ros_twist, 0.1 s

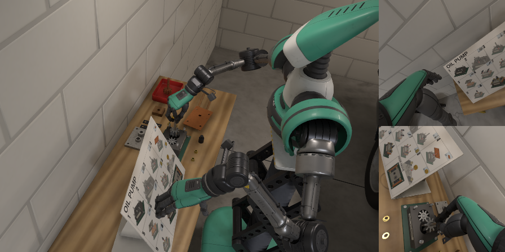R 441 -107 143, 4 -4 -100, 82 57 1, 0, tips 15 38 124, 23 47 125, 6 58 126, -10 43 56, -22 42 51. L 373 465 342, 0 0 -100, -100 0 0, 96, tips 15 12 123, 21 -106 124, 4 -106 125, -13 -107 122, -28 -104 102. Base. Camera 390 1023 1132, 0 -74 -67, -99 -9 11

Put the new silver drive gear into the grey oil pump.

right_twist: {linear: {x: -0.002, y: 0.003, z: -0.008}, angular: {x: -0.02, y: 0.02, z: -0.01}}
right_gripper: {position: 0.000}
right_thumb: {thumb_x: 0.000, thumb_y: 0.000, thumb_z: 0.000}
right_index: {index_x: 0.000, index_y: 0.000, index_z: 0.000}
right_middle: {middle_x: 0.000, middle_y: 0.000, middle_z: 0.000}
right_ring: {ring_x: 0.000, ring_y: 0.000, ring_z: 0.000}
right_little: {little_x: 0.000, little_y: 0.000, little_z: 0.000}
left_twist: {linear: {x: 0.000, y: 0.000, z: 0.000}, angular: {x: 0.00, y: 0.00, z: 0.00}}
left_gripper: {position: 0.096}
left_thumb: {thumb_x: 0.000, thumb_y: 0.000, thumb_z: 0.000}
left_index: {index_x: 0.000, index_y: 0.000, index_z: 0.000}
left_middle: {middle_x: 0.000, middle_y: 0.000, middle_z: 0.000}
left_ring: {ring_x: 0.000, ring_y: 0.000, ring_z: 0.000}
left_little: {little_x: 0.000, little_y: 0.000, little_z: 0.000}
cmd_vel: {linear: {x: 0.000, y: 0.000}, angular: {z: 0.00}}
